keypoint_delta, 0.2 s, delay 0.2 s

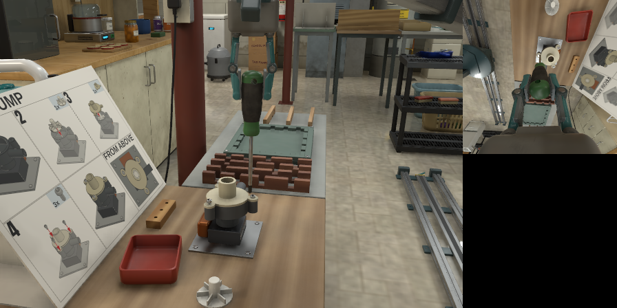R 31 138 656, 0 100 0, -100 0 4, 32. Base. Camera 407, 0 35 94, 100 0 0

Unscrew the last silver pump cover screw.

R505502503457501485542501516 B500500500
